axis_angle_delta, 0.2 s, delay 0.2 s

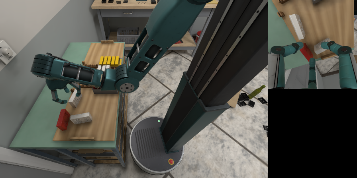R 523 -86 1016, -1 0 -100, -49 87 1, 54, tips 0 -36 152, 30 17 153, -30 18 153. Base. Camera 259 310 1505, -9 -61 -78, -99 15 -1

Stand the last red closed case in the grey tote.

position: 7.1 5.7 -4.7; rotation: -0.11 -0.37 -0.92 1.8; gripper: 5.8; thumb: 0.0 -0.1 0.0; index: 0.2 0.1 0.0; middle: -0.2 0.1 0.0
